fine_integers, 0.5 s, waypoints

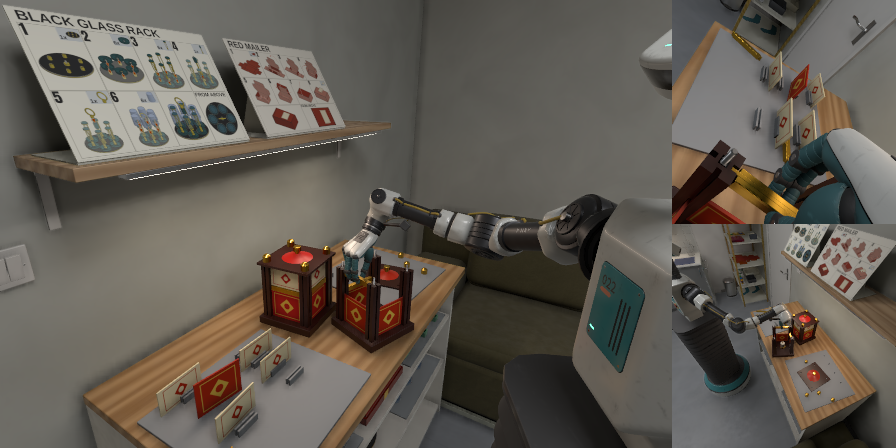R 424 -564 208, 2 2 -100, 66 75 3, 9, tips 15 35 124, 24 59 126, 6 59 126, -10 43 56, -22 42 51. Base. Camera 346 436 724, 14 -93 -33, -99 -15 0
42360,-56397,20828,11053,29242,397,895,1511,3522,12432,2351,5933,12560,649,5903,12553,-974,4262,5567,-2189,4155,5085,0,0,0

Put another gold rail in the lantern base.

42312,-56357,15079,11049,29237,380,0,1644,5224,11830,2202,5027,12258,542,5024,12177,-981,4243,5581,-2155,4156,5085,-20,-6,1
